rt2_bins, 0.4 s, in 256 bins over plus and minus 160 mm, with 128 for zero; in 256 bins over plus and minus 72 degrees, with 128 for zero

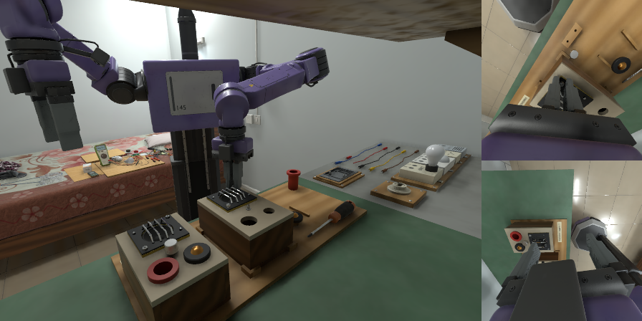R 542 -307 1097, 0 0 -100, -87 -50 0, 94. L 468 23 922, 0 -1 -100, 68 74 -1, 13. Camera 1036 -143 1184, -90 30 -32, 32 95 -4

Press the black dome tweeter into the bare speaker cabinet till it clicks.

0 128 128 128 128 128 128 0 137 146 145 128 128 121 221
